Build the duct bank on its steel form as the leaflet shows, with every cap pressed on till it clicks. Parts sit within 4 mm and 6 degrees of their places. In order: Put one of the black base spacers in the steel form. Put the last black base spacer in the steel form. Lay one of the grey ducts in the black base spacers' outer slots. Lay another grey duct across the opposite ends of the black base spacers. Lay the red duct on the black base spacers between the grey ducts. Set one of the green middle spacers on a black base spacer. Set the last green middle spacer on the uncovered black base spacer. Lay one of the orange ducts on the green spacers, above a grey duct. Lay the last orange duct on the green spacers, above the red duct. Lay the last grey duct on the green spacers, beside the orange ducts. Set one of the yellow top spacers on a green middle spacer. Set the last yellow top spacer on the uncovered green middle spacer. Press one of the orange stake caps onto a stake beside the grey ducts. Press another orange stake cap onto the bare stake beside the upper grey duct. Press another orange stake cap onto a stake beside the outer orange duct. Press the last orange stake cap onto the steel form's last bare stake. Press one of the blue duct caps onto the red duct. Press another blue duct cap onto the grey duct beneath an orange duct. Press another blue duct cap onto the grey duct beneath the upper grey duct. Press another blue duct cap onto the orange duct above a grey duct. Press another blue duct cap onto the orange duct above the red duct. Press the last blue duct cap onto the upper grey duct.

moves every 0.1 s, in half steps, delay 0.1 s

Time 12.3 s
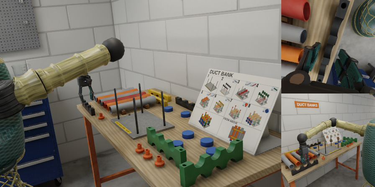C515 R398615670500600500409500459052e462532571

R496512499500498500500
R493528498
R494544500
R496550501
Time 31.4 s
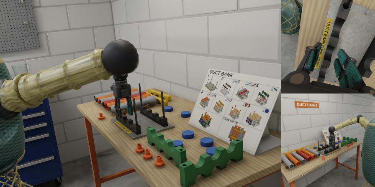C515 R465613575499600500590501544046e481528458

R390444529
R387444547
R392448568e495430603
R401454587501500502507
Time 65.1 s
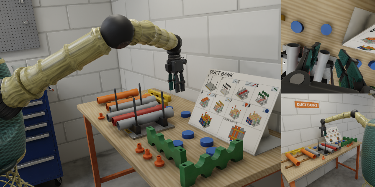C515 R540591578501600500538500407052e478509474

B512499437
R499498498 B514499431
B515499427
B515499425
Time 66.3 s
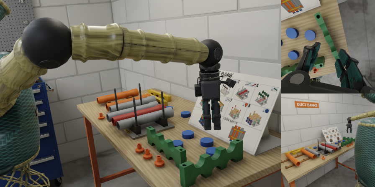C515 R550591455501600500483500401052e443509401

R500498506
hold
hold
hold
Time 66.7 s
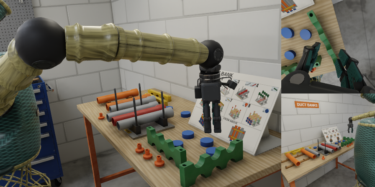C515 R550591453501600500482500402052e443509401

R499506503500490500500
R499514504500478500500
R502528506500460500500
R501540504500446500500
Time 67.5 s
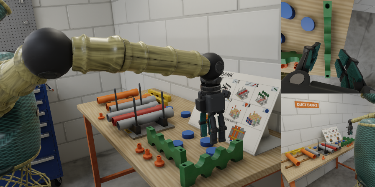C515 R550603455500600499538499407052e447517400

R499518503500474500500
R499510503500484500500
hold
hold
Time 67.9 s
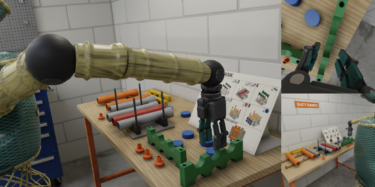C515 R550607455500600499554500416053e447519399

R500500500500500500500
hold
R499502503
R499514503
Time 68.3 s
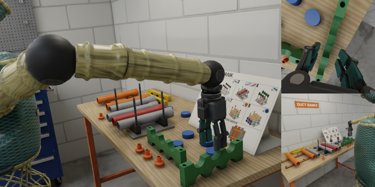C515 R550607455500600500554500416052e447519399

R498530501
R500548500
R500558500
R499550503
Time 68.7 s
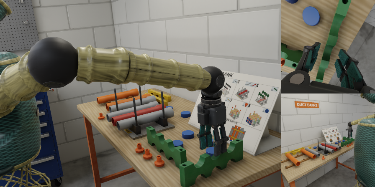C515 R550613455500600499554500416052e449521400

R498538501
R498526501
R498520501
R501510502
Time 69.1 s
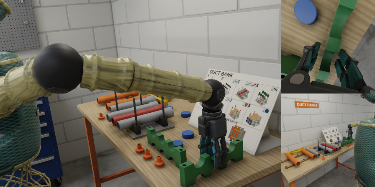C515 R550623455500600500554500416052e450525400

hold
hold
R498498501500500500464
hold
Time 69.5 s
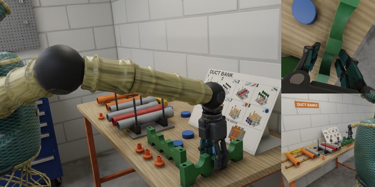C515 R550624455500600500554500416052e451525400

hold
hold
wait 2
R499498503500500500492
hold
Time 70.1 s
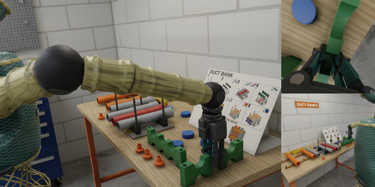C515 R550624455500600500554500416024e451525400

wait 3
R500480500
R500462500
R499448503500508500500
R495438504500518500500
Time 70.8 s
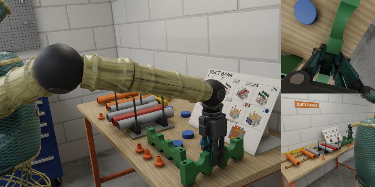C515 R550619455500600500553500415024e449523400

R493410511499536498500
R487386519500552500500
R474374541500562500500
R459380560500566500500
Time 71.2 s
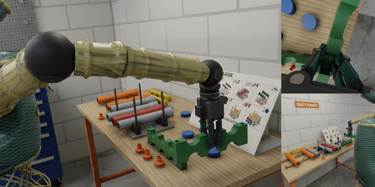C515 R548599457500600500524500403024e445512400

R445398580498568501500
R434418597501568502500
R427444607501566502500
R422460613501566502500
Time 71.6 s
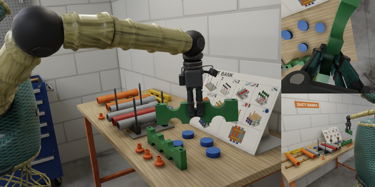C515 R536580476500600500473500404024e440497406

R421472616501566502500
R422476618501566502500
R419476616500564500500
R419476616500558500500
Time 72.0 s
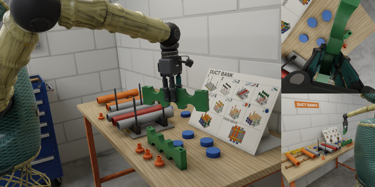C515 R519574500500600499430500429024e437482419

R419476616503546501500
R421476616503532501500
R421476616501518502500
R420476618500508500500
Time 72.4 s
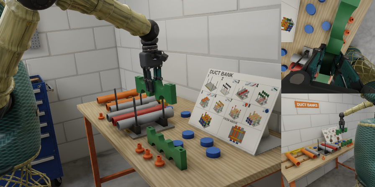C515 R502569525500600500411500454024e435470435

R420478618
R421478616
R420482614501500502500
R422488613
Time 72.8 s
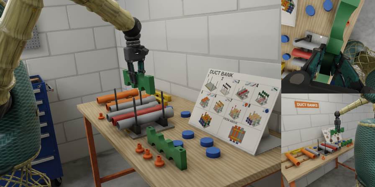C515 R485565550500600499410500456024e432462453

R431500602
R442510585
R459524558
R473534539
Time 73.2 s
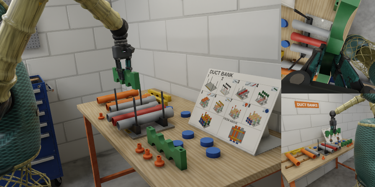C515 R472565568500600499410500456024e431458466

R485532524
R492524513
R497512503
R498504501
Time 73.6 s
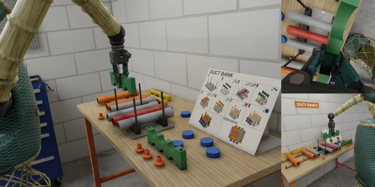C515 R468572574500600499410499456024e433459473

R500498500
hold
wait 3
R499498498
hold
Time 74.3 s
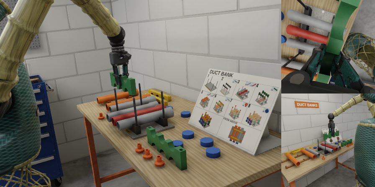C515 R468573574500600500410500456024e433459473

hold
hold
R501510502
R501520502
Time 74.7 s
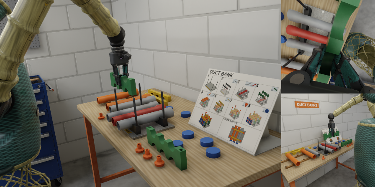C515 R468573574500600500410500456024e433460473

R501528502
R498532501
R498544501e520516508
R500558500e524520515
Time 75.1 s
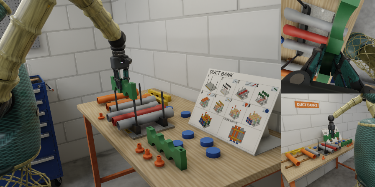C515 R468580574500600500410500456024e436462476

R500576500
R498584501
R498580501
R500570500502500499500
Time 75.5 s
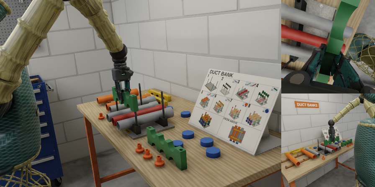C515 R468597574499600500410499456024e442468483

R499554498
R497540499
R498526501
R498518501
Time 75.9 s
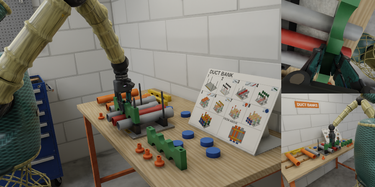C515 R468608574499600500410500456024e445471486

R500508500
R500502500500500500522
hold
hold
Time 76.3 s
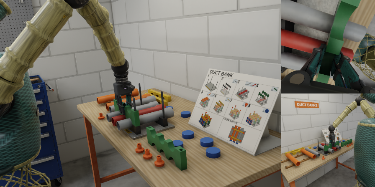C515 R468611574500600500410500456030e446472488

hold
hold
hold
R500482500
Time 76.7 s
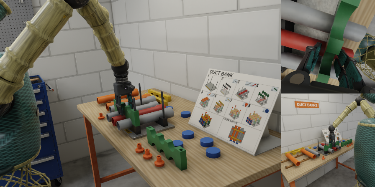C515 R468611574500600500410500456046e446472488

R500462500
R498444501
R498436501
R501444497
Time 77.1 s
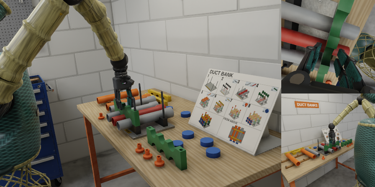C515 R468600574500600501410500456046e442468482

R505454490
R515444470
R529428448
R541428421500502500500
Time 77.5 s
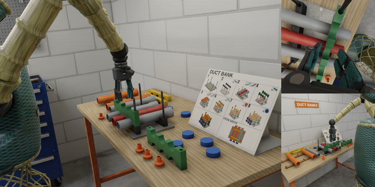C515 R472587568500600501410500456046e438464471

R551442400498502501506
R557464390
R561484386
R562502384
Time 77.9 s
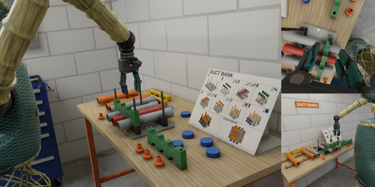C515 R484578545499600500410500457052e435465449

R562514384500502500500
R562524386
R559532389497502499500
R556544392
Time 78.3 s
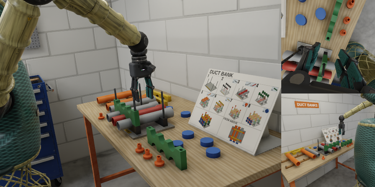C515 R495582523499600501409500458052e435471434

R553556395
R549568407
R543574422
R531570443
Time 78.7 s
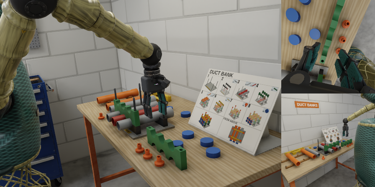C515 R507596499499600501409500458052e437482419

R519560464
R512542479499502498500
R506526487
R502510495
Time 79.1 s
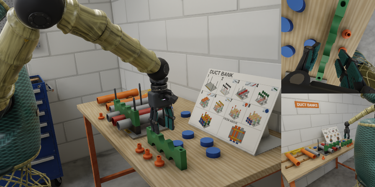C515 R511606493500600500409500459052e440487417

R500502500
hold
hold
hold
R498514501
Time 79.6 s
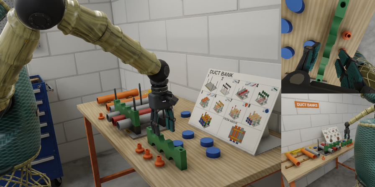C515 R511607493500600500409500459052e440487417

R499532503498500501500
R499550503
R501558502
R500550500
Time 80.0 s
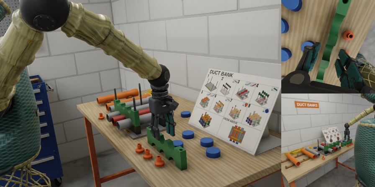C515 R510615493499600499409499459052e444490420

R497538499
R498528501
R500520500
R501510502
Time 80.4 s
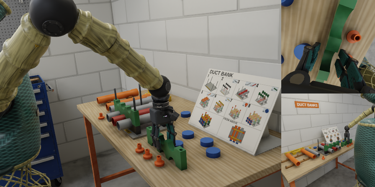C515 R510623493499600499409499459052e447493421

hold
hold
R498498501500500500464
hold
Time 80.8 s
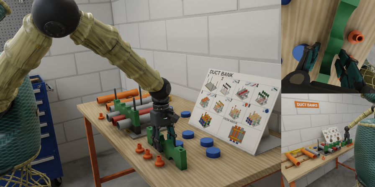C515 R510624493500600500409499459052e447493421

hold
hold
hold
hold
R500482500
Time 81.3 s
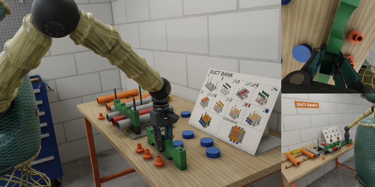C515 R510624493499600500409499459024e447493421

R500462500
R498444507
R497434516
R498412537
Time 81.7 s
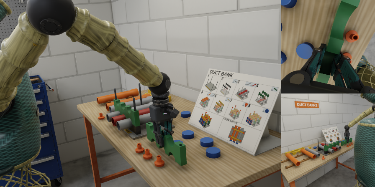C515 R510616494500600500409500459024e443489420

R496390556500498500500
R492382575e481456532
R490388588e488458544
R489402599e497460560
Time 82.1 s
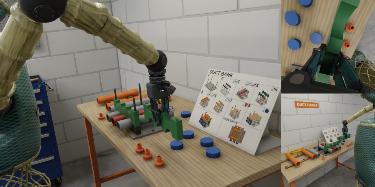C515 R509593507500600500409500458024e439479427

R491412609
R489426618500498500500
R488438625
R488448633
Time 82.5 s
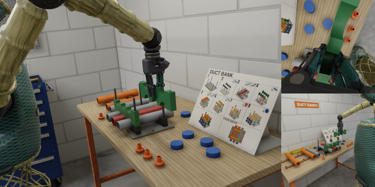C515 R507575531500600499409499458024e440471445

R487456635
R488466637500498500500
R488474637
R488490633
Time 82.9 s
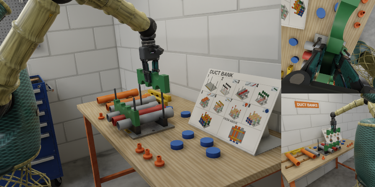C515 R505566561499600498410499457024e444469469

R488504625
R490518601
R494528576502498499500
R497526547
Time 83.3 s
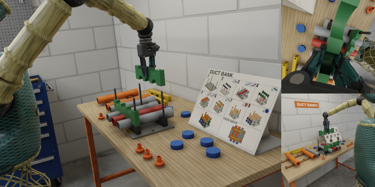C515 R502569586499600498410499457024e447472489

R498520524
R499508509
hold
hold
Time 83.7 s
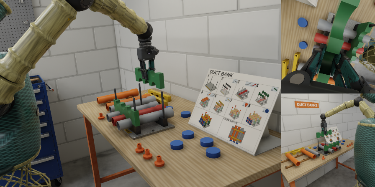C515 R502572591500600499410499456024e448474492

hold
hold
R499510498
R499520498
R501528497
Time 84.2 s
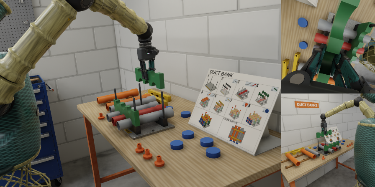C515 R502574591499600499410499456024e448475492

R502532499
R498544501
R498558501
R498574501
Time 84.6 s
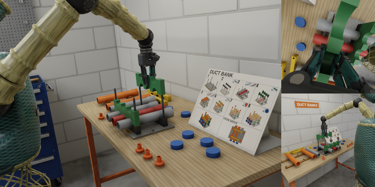C515 R502583591500600499410499456024e451478493

R500584500
R500580500
R500570500
R497554499
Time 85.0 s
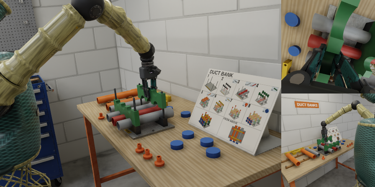C515 R502601591499600499410499456024e456485497

R497540499
R498526501
R500518500
R500508500
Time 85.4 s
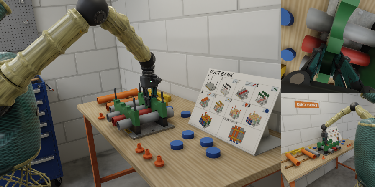C515 R502610591499600499410499456024e458488499

R500502500500500500522
hold
hold
hold
